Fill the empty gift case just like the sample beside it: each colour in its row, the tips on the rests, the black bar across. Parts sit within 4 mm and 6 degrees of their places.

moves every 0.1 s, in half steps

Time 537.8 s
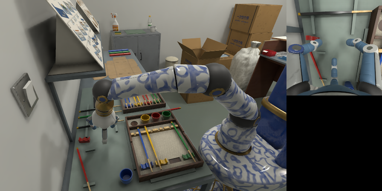C533 R453620372478594526593528476071t500457645i538522645m463522645e548552354

R412510537504512516500
R428510529502508514500
R450508520502506512500
R466508514502504508500
R480508506500502506500
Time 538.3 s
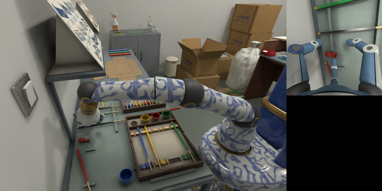C533 R436623379472591531587538469071t500457645i538522645m463522645e535566360

R488508504
hold
hold
hold
hold
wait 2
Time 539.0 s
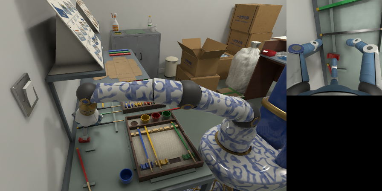C533 R435624380470590530587539469071t500457645i538522645m463522645e535567361

R500504500502502500500
R500508500502502502500
R500512500
R500512502
R500510500
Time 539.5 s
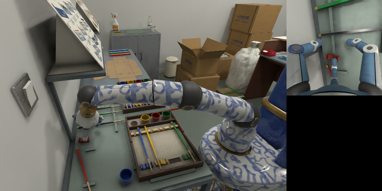C533 R434626380470590531586540468071t500457645i538522645m463522645e535567360

R500506500
hold
hold
R510502502
R522502502
R532502502
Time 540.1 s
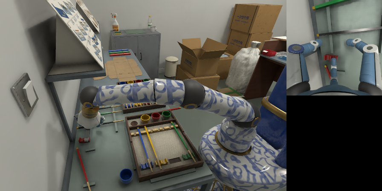C533 R437627380470590531586540468070t500457645i538522645m463519645e537564358

R536502502e528468478
R536500502m499504501e528470478
R534500502
R530500504m499505501
R526502502m499505501
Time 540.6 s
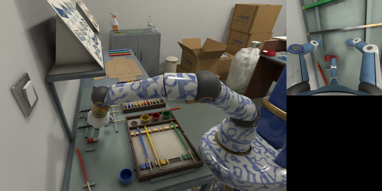C533 R446627381469590531586540468070t500457645i538522645m463519645e545555354

R514502500m499506501
hold
R498500502m499506501
R494496502
R494494500m498505500
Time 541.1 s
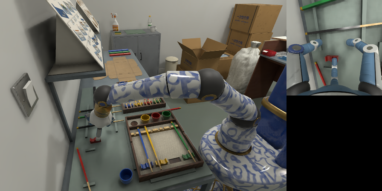C533 R447626381470590531586540468071t500457645i538522645m464523646e546554354

R496492500m498503500
R498492500m499500500
R498494500m500497499
Rm501496499
R500498500
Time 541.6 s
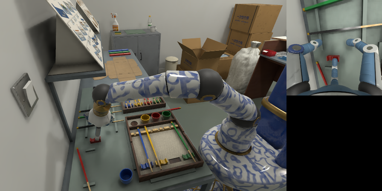C533 R447625381470590531586540468071t500457645i538522645m463522645e546554354

hold
hold
R500490500t500503497i497498497m503498497
R502482498t500506494i495497494m505497494
R510484488496506500500
R518490476492514500500t500505494i496498494m504498494
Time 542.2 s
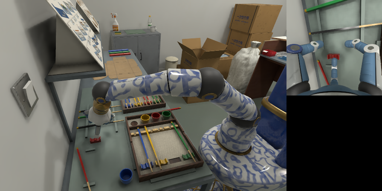C533 R448622380470590531585540466060t500462640i533519640m467519640e547553354

R528492458486526500500t500503496i496498494m504498494
R540494442478536500500m503498495
R551498424474546498500t500501498i498499497e526490472
R561500411472556496500t500502498
R567502399470562494500t500502501i496498498m504498498
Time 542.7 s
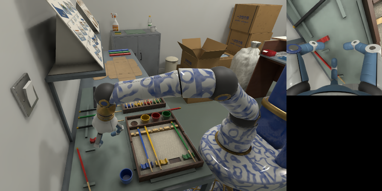C533 R460621362480596521566529430051t500466635i529517634m471517634e553550348

R571504399470564492500t500499502i500500499m499500500
R569506399474564490500t500501500i499499500m501499500
R565508405476560490500t500501498i502501501m498501501e528496470
R557512420480552490500e522500472
R545514434486542490500
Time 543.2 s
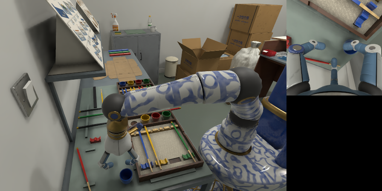C533 R479623336494600505517506402050t500467635i528516634m472516634e562547340

R532516454490530490500t500500499
R520514470494520494500
R512512484496512496500
R506510492
hold
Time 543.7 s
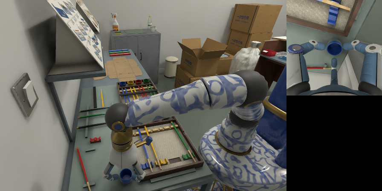C533 R484627327500600500499500400050t500467634i529517634m471516634e563548338

hold
hold
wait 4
R500504498
R500510498502500500500
R500514500
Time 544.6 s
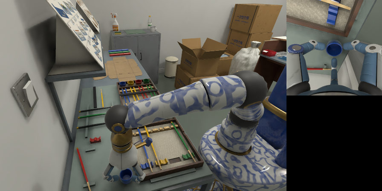C533 R484628327500600500500500400050t500467634i529517634m471516634e563549337

R500516500
R500514500
R500508500
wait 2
R500500500t500502499i498499499m502499499
Rt500505499i496498499m504498499
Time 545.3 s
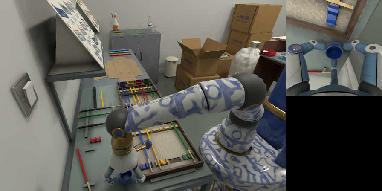C533 R484631327500600501500501400050t500467634i529517634m471516634e563549337

hold
Ri497498499m503498499
Rt500496501i499499499m505497499
Rt500496501i499499499m501499499
Rt500499500i496497498m503498498
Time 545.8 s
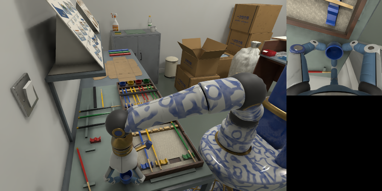C533 R484631327500600501500501400043t500468634i526515633m476514633e563550337

Rt500504499i493496497m506497497
Rt500506498i492495496m507496496
Rt500505498
Rt500505497i492496497m507497497
hold
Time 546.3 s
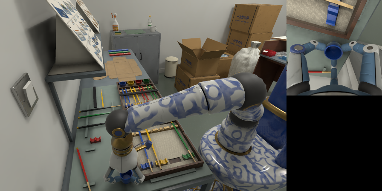C533 R484631327500600501500501400040t500469633i524513632m477512631e563550337

Rm506497498
R500498500
R500488500t500502499i495497498m504498499
R500476504
R502470522500498500500t500503499i495497497m505498498
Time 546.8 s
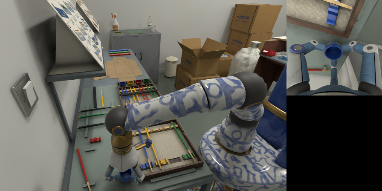C533 R484629328500600501500501400040t500469633i523514632m477513632e563549337

R502470542500496500500i494496497m506497497
R503470566500494500500t500504498m507497496e506478524
R505472588502492500500t500505498i493496496e506476530
R507476610504490498500m507497497e502474540
R505478624504490498500e498474546
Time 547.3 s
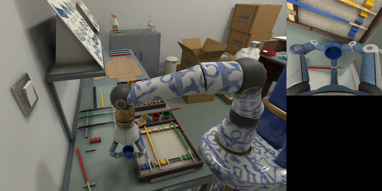C533 R485621348500600502506502400040t500469633i523513632m477512631e565542346

R505484628502490498500e496478548
R507490630502488500500e492484546
R507498628504488500500
R507506620504490498500
R505518600504492498500
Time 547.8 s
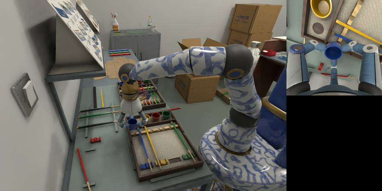C533 R486620383501600504517503401040t500469633i523513632m477512632e562538359

R503524580504494500500
R502526552502496500500
R500528528
R500522512502498500500
R500512504
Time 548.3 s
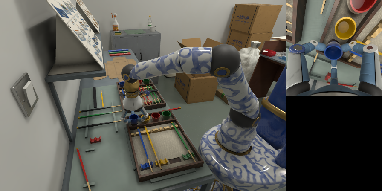C533 R487627397501600505521505402040t500469633i523513632m477512632e557539363

hold
R500502500
Re500502494
hold
hold
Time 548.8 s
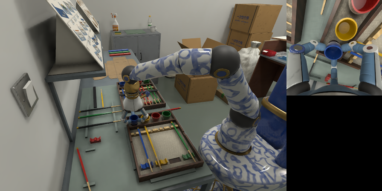C533 R487627397501600506521505402040t500469633i523513632m477512632e557540363

hold
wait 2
R500500500
R500504502500502502500
R500506502
R500506500
